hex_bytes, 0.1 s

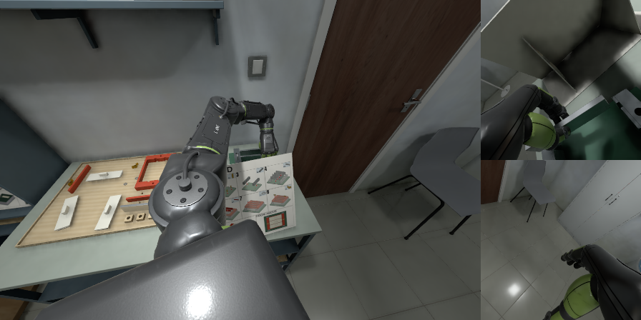R 437 223 -303, 0 100 0, 91 0 42, 96, tips 15 -12 123, 21 106 124, 4 106 125, -13 107 122, -28 104 102. L 108 526 554, -1 100 0, -12 0 99, 5, tips 15 -37 124, 23 -57 126, 6 -57 124, -10 -43 56, -22 -42 51. Base. Head 66 43. Camera 1433, 0 68 73, 100 0 0

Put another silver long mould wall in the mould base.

80180580180080080000080080080080080080080080080080080080080080080083580980F75E7D281BFFF800800800800800800800800800800800800800800800800800800800800
